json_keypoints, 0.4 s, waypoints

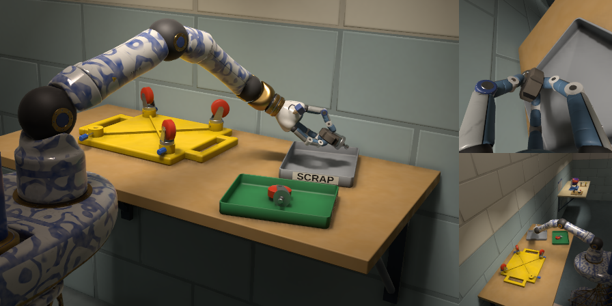R 710 -389 91, 30 -81 -51, -17 48 -86, 26, tips 0 -29 146, 15 8 145, -15 9 146. Base. Camera -862 -819 595, 86 39 -33, 42 -91 3
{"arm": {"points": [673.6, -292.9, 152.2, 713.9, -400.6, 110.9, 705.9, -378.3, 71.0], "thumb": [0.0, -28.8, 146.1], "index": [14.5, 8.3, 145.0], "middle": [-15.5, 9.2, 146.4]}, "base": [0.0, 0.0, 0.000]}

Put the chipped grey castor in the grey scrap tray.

{"arm": {"points": [676.6, -302.8, 132.5, 716.7, -407.1, 85.9, 711.2, -391.8, 58.1], "thumb": [0.0, -7.6, 137.3], "index": [-5.4, -7.4, 130.2], "middle": [7.6, -9.5, 129.4]}, "base": [0.0, 0.2, 0.000]}
